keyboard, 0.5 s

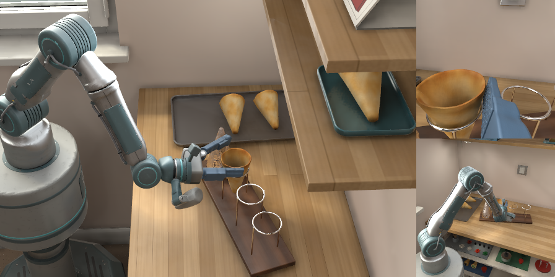R 81 1135 1160, 97 16 17, 12 24 -96, 90. Base. Camera 1291, 0 66 75, 100 0 0

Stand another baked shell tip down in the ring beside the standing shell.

> a16 r43 s15 q1 j1
